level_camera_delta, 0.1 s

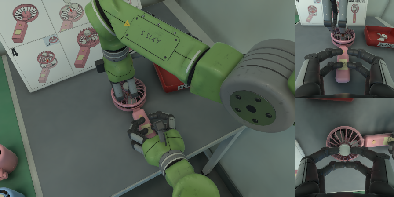R -77 550 378, 0 100 0, 35 0 -94, 22, tips 19 -18 130, 18 20 130, -18 7 126, -18 -7 125. L -8 560 281, -35 44 83, 92 -1 40, 8, tips 18 12 131, 18 -12 131, -18 -11 130, -18 12 131. Base. Camera 604, -1 85 53, 100 1 0

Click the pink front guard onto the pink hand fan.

R499506501500500500485t500509496i500487494m500499500r500501500 L495511497499499501501t500500500i500500500m500500501r500500502 B500500500
